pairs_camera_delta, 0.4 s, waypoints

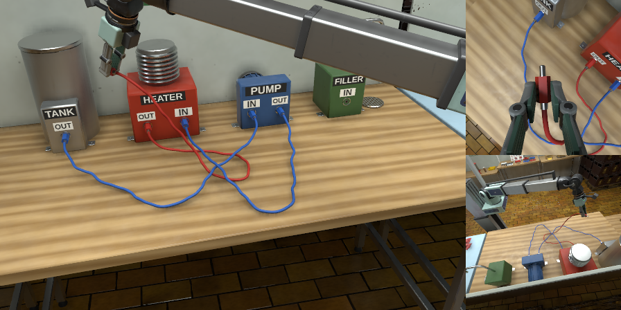R -288 -207 1058, -37 63 68, 54 -45 71, 18. Base. Camera 684, -2 -85 -53

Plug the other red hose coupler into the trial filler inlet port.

position x=+24 y=-9 z=+1 rotation rx=+0.1 ry=+1.1 rz=+0.5 grip=-18 | base forward=+0 left=+0 turn_left=+0.0
